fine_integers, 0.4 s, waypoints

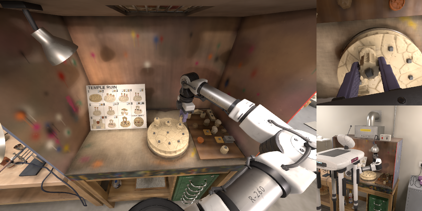R 696 -161 1017, -1 0 -100, -99 -17 1, 32. Base. Head -2 36. Camera 257 -3 1433, 80 -3 -59, -4 -100 0
69598,-16148,101737,23944,-20183,-152,3153,0,0,0,-389,6365

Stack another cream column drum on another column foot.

72043,-9821,102841,19948,-24212,-143,48,2,0,0,-389,6365
